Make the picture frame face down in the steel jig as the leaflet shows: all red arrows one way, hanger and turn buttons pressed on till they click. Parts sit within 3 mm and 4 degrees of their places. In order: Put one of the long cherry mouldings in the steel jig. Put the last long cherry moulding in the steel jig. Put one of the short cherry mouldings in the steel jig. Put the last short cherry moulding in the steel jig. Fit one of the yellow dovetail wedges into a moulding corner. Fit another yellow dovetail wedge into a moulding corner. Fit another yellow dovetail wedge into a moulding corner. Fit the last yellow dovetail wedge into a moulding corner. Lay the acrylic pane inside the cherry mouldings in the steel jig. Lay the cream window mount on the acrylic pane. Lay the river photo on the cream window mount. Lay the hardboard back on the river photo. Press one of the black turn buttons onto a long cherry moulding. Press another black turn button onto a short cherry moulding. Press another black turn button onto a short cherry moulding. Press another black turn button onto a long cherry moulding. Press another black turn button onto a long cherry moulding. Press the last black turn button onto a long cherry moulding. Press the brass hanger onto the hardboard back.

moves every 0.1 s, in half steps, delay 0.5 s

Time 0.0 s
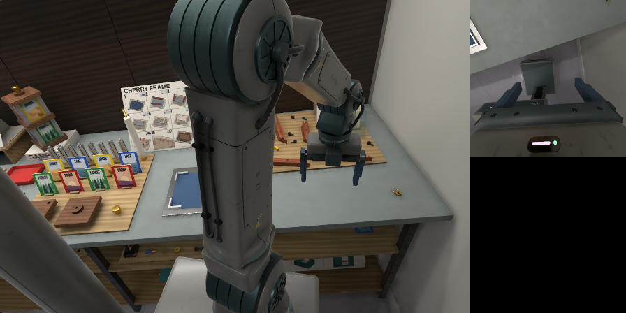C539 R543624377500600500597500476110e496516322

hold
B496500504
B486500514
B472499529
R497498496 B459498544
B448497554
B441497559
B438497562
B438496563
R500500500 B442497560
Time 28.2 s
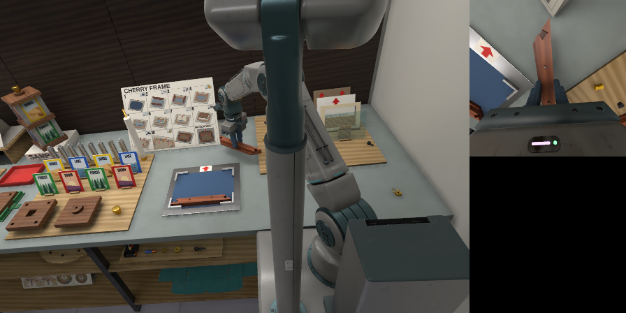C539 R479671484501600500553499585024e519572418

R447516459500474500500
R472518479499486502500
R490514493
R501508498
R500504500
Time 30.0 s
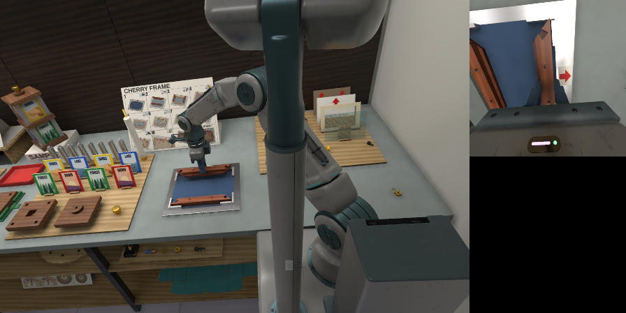C539 R450678462501600500502500600024e506574413

hold
R500502500500500500514
hold
hold
hold
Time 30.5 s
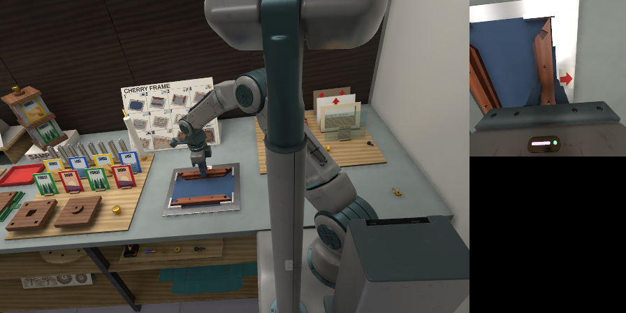C539 R450681462501600500502500600024e506575414

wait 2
R503480499500500500514
R511460501
R541450503500504500500
R576452505500506500500
R605462505500508500500
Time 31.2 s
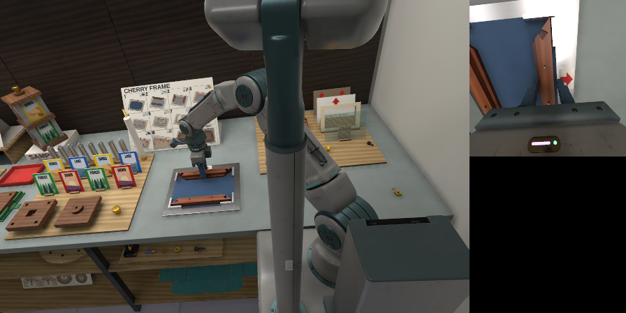C539 R450681462501600500502500600038e506576414

R621476506500510500500
R627488507498510499500
R630494506498510499500
R631498507500510500500
R631500507500510500500
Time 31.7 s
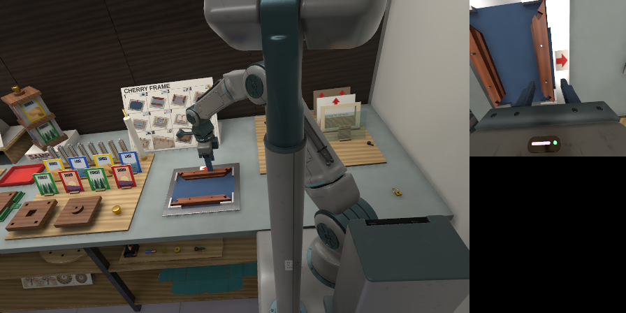C539 R464670463500600501506499600052e516566409

R629500508500510500500
R627502507500510500500
R622506507500508500500
R612508506499508497500
R586512504499508497500
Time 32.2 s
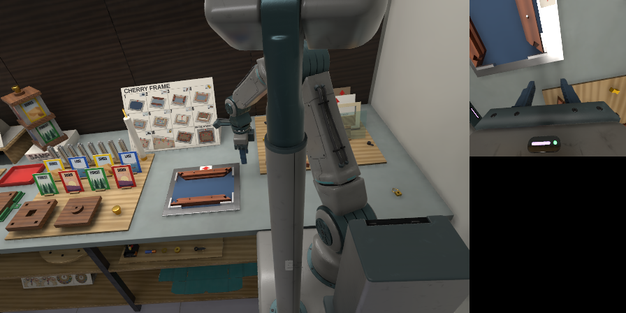C539 R499669464500600500516500599052e534557404

R557514502
R530512502500502500500
R513510502e496504503
R503508499
hold
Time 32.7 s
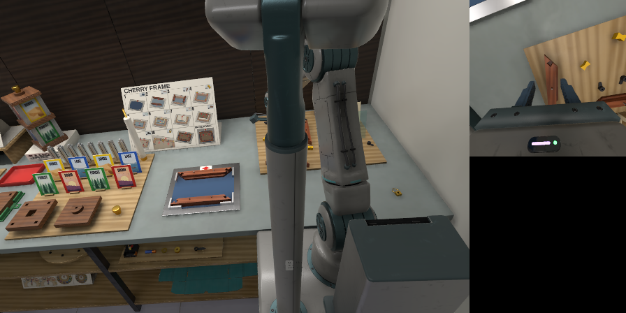C539 R528671465500600500524500597052e545554401

hold
hold
hold
R500518500
R500536500
